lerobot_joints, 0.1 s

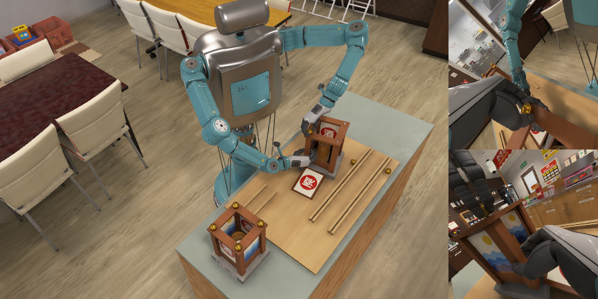R joints 73 9 -120 61 28 34 122, 433 121 932, -56 75 -34, 80 60 -1, 18, tips 16 30 124, 21 62 125, 5 64 125. L joints 112 47 -118 110 119 -40 -37, 427 128 1056, 0 0 -100, -14 99 0, 19, tips 15 -30 124, 24 -64 126, 7 -64 125. Torso joints 380. Base. Camera 1280 -565 2101, -65 22 -73, 42 90 -10
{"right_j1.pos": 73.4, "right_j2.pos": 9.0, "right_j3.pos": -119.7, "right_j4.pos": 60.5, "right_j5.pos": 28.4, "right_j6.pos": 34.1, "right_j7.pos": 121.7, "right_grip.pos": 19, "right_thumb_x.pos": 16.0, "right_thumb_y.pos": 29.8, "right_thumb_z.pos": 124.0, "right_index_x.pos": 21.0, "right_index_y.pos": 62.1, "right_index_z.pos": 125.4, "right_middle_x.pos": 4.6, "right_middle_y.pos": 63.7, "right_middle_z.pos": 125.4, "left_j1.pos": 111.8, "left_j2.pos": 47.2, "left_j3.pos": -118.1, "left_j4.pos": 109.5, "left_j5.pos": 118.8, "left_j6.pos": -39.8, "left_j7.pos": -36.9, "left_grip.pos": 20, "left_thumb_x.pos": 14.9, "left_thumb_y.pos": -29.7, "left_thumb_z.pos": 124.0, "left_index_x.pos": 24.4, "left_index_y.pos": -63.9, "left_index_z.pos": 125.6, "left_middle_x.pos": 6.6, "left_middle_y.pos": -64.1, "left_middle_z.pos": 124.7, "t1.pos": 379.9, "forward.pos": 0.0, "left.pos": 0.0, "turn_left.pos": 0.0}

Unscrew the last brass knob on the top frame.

{"right_j1.pos": 73.5, "right_j2.pos": 9.1, "right_j3.pos": -119.7, "right_j4.pos": 60.7, "right_j5.pos": 28.4, "right_j6.pos": 34.1, "right_j7.pos": 121.7, "right_grip.pos": 3, "right_thumb_x.pos": 19.4, "right_thumb_y.pos": 49.5, "right_thumb_z.pos": 117.2, "right_index_x.pos": 20.0, "right_index_y.pos": 49.8, "right_index_z.pos": 120.9, "right_middle_x.pos": 4.8, "right_middle_y.pos": 55.5, "right_middle_z.pos": 121.8, "left_j1.pos": 104.0, "left_j2.pos": 43.7, "left_j3.pos": -108.6, "left_j4.pos": 99.3, "left_j5.pos": 128.2, "left_j6.pos": -55.8, "left_j7.pos": -62.5, "left_grip.pos": 23, "left_thumb_x.pos": 14.9, "left_thumb_y.pos": -27.7, "left_thumb_z.pos": 124.0, "left_index_x.pos": 23.4, "left_index_y.pos": -65.9, "left_index_z.pos": 125.6, "left_middle_x.pos": 6.6, "left_middle_y.pos": -66.1, "left_middle_z.pos": 124.7, "t1.pos": 379.9, "forward.pos": 0.1, "left.pos": -0.1, "turn_left.pos": 0.0}
